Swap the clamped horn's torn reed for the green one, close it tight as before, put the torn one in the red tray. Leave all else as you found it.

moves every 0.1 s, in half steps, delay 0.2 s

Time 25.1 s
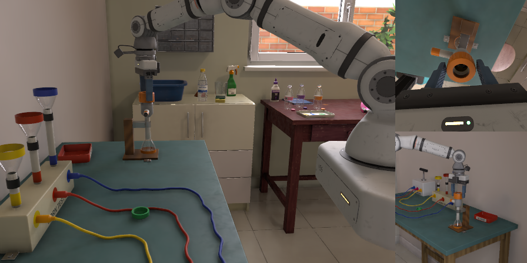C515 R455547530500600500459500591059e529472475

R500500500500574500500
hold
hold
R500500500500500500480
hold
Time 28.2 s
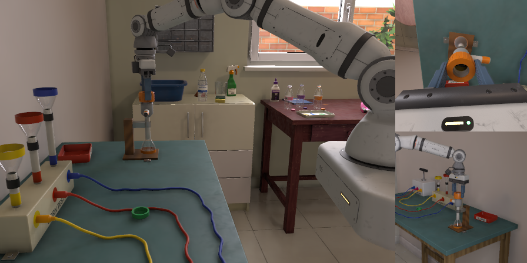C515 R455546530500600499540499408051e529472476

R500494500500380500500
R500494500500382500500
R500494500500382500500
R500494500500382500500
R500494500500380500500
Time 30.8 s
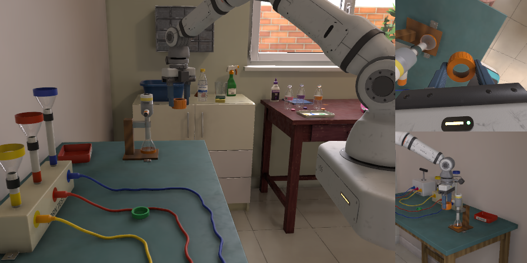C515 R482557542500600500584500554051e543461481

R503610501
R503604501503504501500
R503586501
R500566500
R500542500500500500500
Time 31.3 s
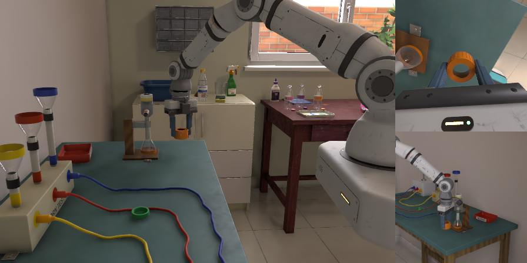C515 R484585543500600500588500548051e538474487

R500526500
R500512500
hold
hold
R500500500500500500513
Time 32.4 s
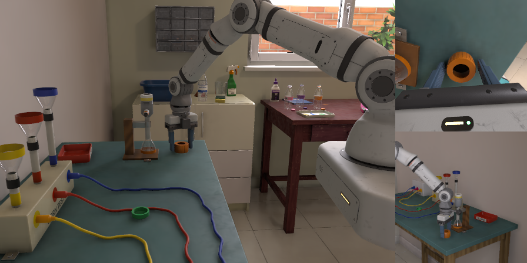C515 R484596543500600500588500547064e536480489

R500478500
R500454500503500501500
R497424499503500503500
R495402498506500504500
R491390499514500508500
R487386501524500512497
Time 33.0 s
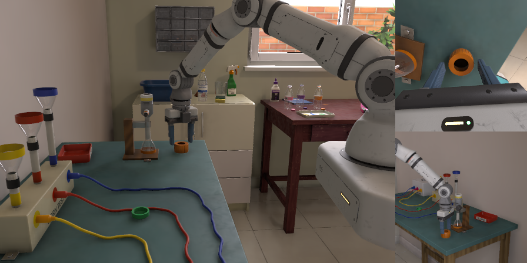C515 R484588543499600501588500547064e538475487

R485384499528500513500
R482384498528500513500
R477386496527500513500
R469390493530500516497
R453400484530500516500
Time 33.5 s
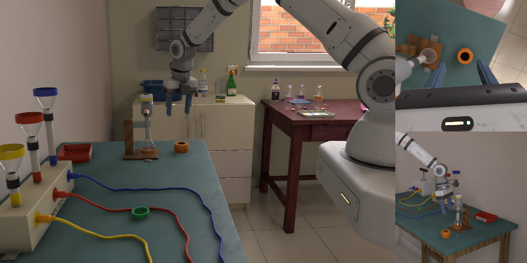C515 R480559543490597520588500547061e545454476

R436418473532500516500
R418450465529500514500
R410480462527500515500
R421500466522500513500
R440512474519500510500
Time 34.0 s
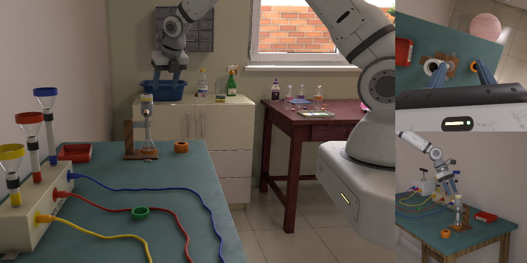C515 R467537538477587544588500547058e547443462

R468524484
R487532494
R498524501
hold
hold
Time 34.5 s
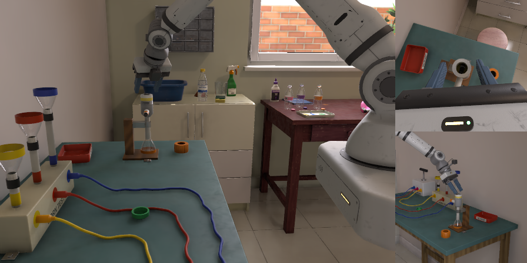C515 R454540532471579554588500547058e540446458

hold
hold
R499502503500500500497
R499504503
R499504503
R499502503500500500497
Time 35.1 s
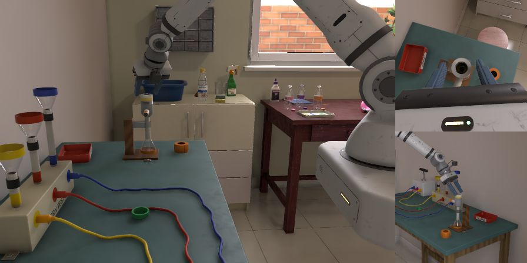C515 R454542532471579554588500547058e540447459

R500498500
R500498500500500500497
hold
R500500500500500500497
hold
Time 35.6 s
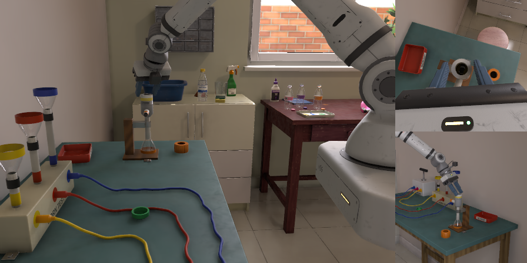C515 R454542532471579554588500547049e540447459

R500500500500500500497
hold
R500500500500500500497
hold
R502500499500500500497
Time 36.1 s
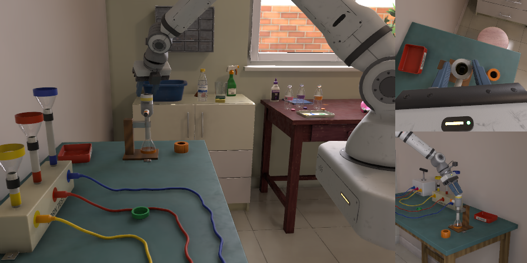C515 R454543532471579554588500547043e540447459

hold
hold
hold
R504482499
R510468494
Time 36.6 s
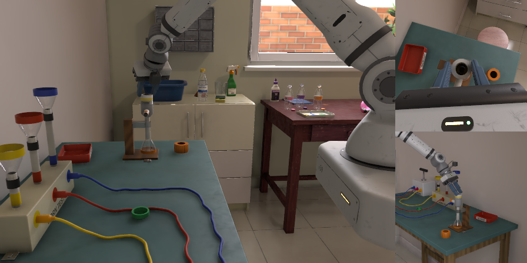C515 R454543532471579554588500547040e540447459

R533466481
R555486466500502500500
R568520459
R569554456500502500500
R560584462
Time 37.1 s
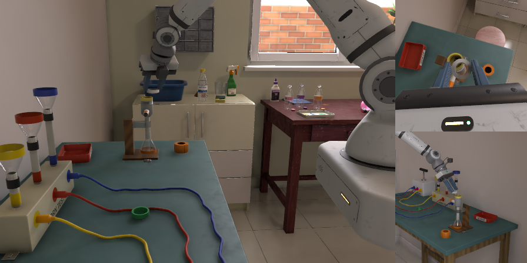C515 R462538528471579555589500546040e545441456

R550596468
R539604474497502499500
R536606477
R533608481500502500500
R531608481500502500500
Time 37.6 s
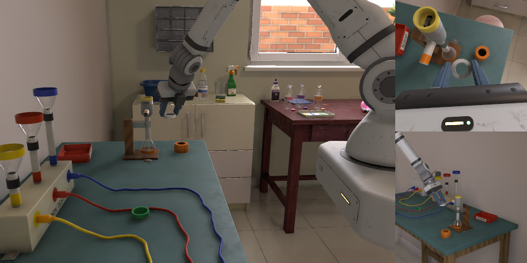C515 R475559520472579555589500545040e545441456

R524606484
R517602489
R510586494
R504566499
R501542502
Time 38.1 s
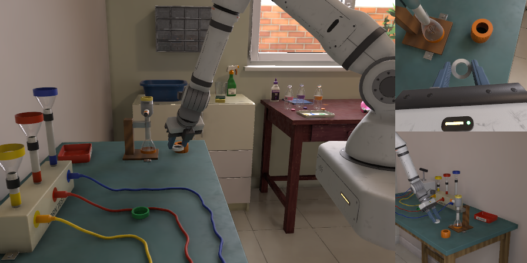C515 R481584517472579555589500545040e534454462

R500528500
R500512500
hold
hold
R500502500500500500513
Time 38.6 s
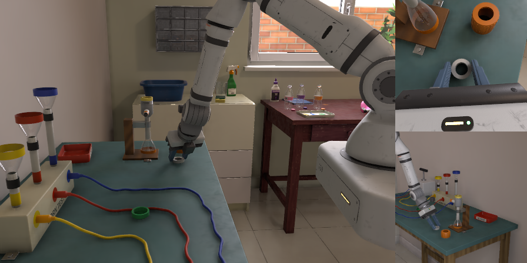C515 R482594516472579555589500545040e529462465

hold
hold
hold
R500494500
R500478500
R500458500
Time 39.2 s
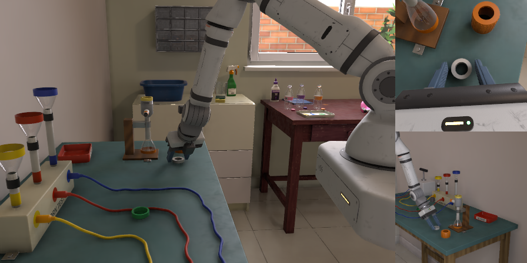C515 R482595516472579555589500545053e529462465

R497430503
R493412505503500501503
R488398509505500502500
R484396508505498502500
R479394512505498502500
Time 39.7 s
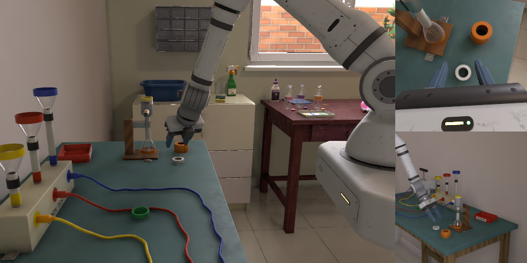C515 R481580517472578556589500545053e535453462

R476394516508498503500
R472394517508500503500
R469396519508500503500
R459404527508498505503
R447416534508498505500
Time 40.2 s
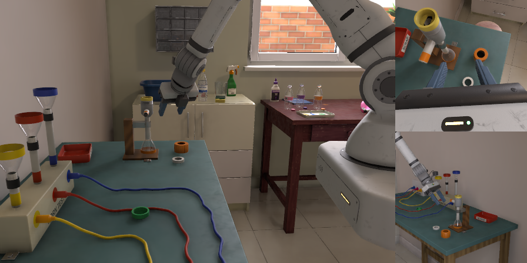C515 R475553520469574560589500545056e546440454

R432446541508498503500
R423474545508498503500
R432502539508498503500
R450512530
R474522516505500502500
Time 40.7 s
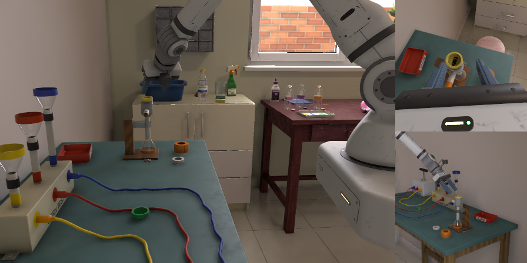C515 R459539529466569564588500547059e545440454

R490528506503500501500
R496522501
R500510500
hold
hold
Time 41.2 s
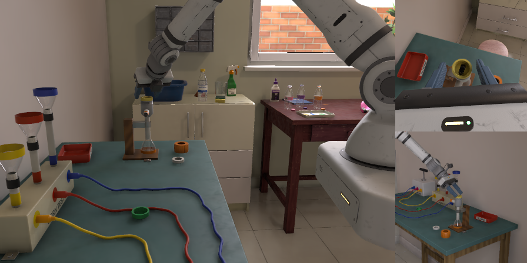C515 R454544532465567566588500547059e539447457

R500498500
R500500500500500500497
hold
R499502503
R499502503500500500497
hold
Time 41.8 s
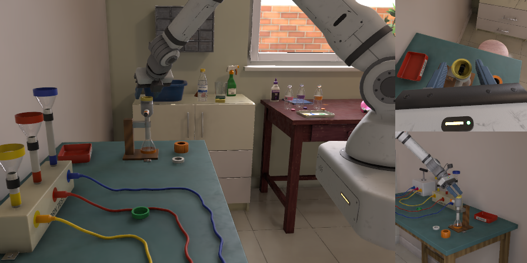C515 R454544532465567566588500547056e539447457

R502498499500500500497
hold
R500500500500500500497
hold
R500500500500500500497
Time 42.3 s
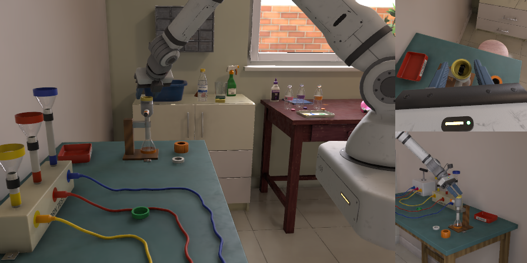C515 R454544532465567566588500547050e539447457

hold
R500498500500500500497
hold
R500500500500500500497
hold
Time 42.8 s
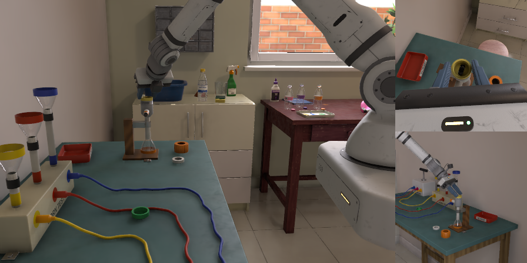C515 R454544532465567566588500547041e539447457

hold
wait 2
R496482500
R486468497
R463466493500494500500
R438484490500488500500
